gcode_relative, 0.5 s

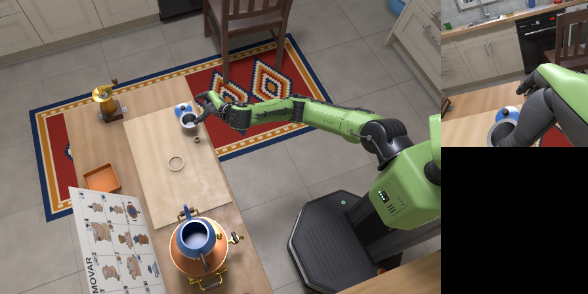R 527 -556 138, 66 -28 -70, -38 -93 2, 62, tips 15 -6 124, 15 99 126, 6 44 74, -10 40 66. Camera 688 143 1249, -15 -42 -89, -94 35 -1

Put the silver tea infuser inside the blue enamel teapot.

G91 G1 X7.6 Y-1.3 Z-16.3 A0.1 B0.2 C1.6 S62.4
